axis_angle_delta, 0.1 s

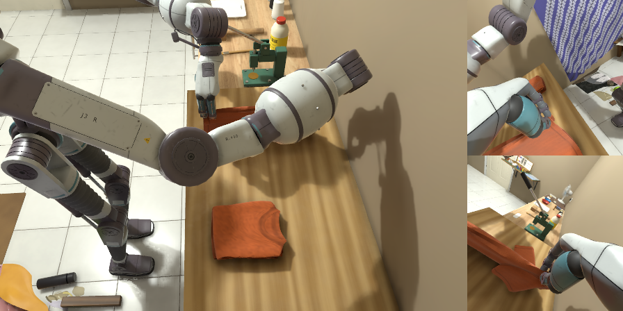R 784 20 165, 0 0 -100, 0 100 0, 0, tips 21 52 151, 29 71 154, 5 68 152. L 456 19 166, 0 0 -100, 0 100 0, 0, tips 22 -51 151, 31 -69 154, 6 -67 153. Base. Camera 486 -731 922, 4 60 -80, 100 -7 0

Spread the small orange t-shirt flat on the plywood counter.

right position: 0.0 0.0 0.0; thumb: 0.4 2.3 -1.0; index: 0.0 -1.8 -0.7; middle: 0.1 -0.5 -0.3
left position: 0.0 0.0 0.0; rotation: 0.67 0.71 0.22 0.1; thumb: 0.3 -2.4 -1.0; index: -0.1 1.9 -0.8; middle: 0.0 0.5 -0.2
base: 0.0 0.0 0.0
